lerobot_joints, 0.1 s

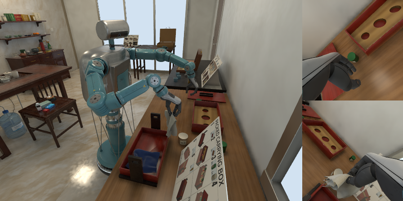R joints 64 55 -42 102 57 -78 28, 573 -320 202, 0 1 -100, 99 10 0, 0, tips 13 35 125, 20 49 125, 4 50 125. L joints 98 19 -109 48 95 -64 33, 638 197 97, -41 -2 -91, -91 -4 41, 26, tips 15 -26 124, 21 -68 125, 4 -68 125. Torso joints 278. Base. Camera 661 -1033 664, -25 85 -47, 96 27 -3
{"right_j1.pos": 64.0, "right_j2.pos": 55.1, "right_j3.pos": -42.3, "right_j4.pos": 101.6, "right_j5.pos": 56.6, "right_j6.pos": -78.2, "right_j7.pos": 28.4, "right_grip.pos": 0, "right_thumb_x.pos": 13.2, "right_thumb_y.pos": 35.3, "right_thumb_z.pos": 124.9, "right_index_x.pos": 19.9, "right_index_y.pos": 48.9, "right_index_z.pos": 125.1, "right_middle_x.pos": 3.9, "right_middle_y.pos": 50.2, "right_middle_z.pos": 124.9, "left_j1.pos": 97.6, "left_j2.pos": 18.7, "left_j3.pos": -108.7, "left_j4.pos": 47.7, "left_j5.pos": 95.1, "left_j6.pos": -64.4, "left_j7.pos": 32.7, "left_grip.pos": 27, "left_thumb_x.pos": 15.1, "left_thumb_y.pos": -26.4, "left_thumb_z.pos": 124.1, "left_index_x.pos": 20.7, "left_index_y.pos": -67.6, "left_index_z.pos": 125.0, "left_middle_x.pos": 4.1, "left_middle_y.pos": -67.6, "left_middle_z.pos": 125.5, "t1.pos": 277.8, "forward.pos": 0.0, "left.pos": 0.0, "turn_left.pos": 0.0}

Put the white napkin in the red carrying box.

{"right_j1.pos": 61.6, "right_j2.pos": 56.9, "right_j3.pos": -41.7, "right_j4.pos": 99.7, "right_j5.pos": 55.7, "right_j6.pos": -75.6, "right_j7.pos": 28.5, "right_grip.pos": 0, "right_thumb_x.pos": 16.9, "right_thumb_y.pos": 59.0, "right_thumb_z.pos": 116.3, "right_index_x.pos": 19.4, "right_index_y.pos": 34.5, "right_index_z.pos": 118.7, "right_middle_x.pos": 5.0, "right_middle_y.pos": 44.3, "right_middle_z.pos": 122.0, "left_j1.pos": 97.6, "left_j2.pos": 18.7, "left_j3.pos": -108.7, "left_j4.pos": 47.7, "left_j5.pos": 95.1, "left_j6.pos": -64.4, "left_j7.pos": 32.7, "left_grip.pos": 27, "left_thumb_x.pos": 15.1, "left_thumb_y.pos": -26.5, "left_thumb_z.pos": 124.1, "left_index_x.pos": 20.9, "left_index_y.pos": -68.3, "left_index_z.pos": 124.9, "left_middle_x.pos": 3.8, "left_middle_y.pos": -68.3, "left_middle_z.pos": 124.8, "t1.pos": 277.8, "forward.pos": 0.1, "left.pos": -0.1, "turn_left.pos": 0.0}
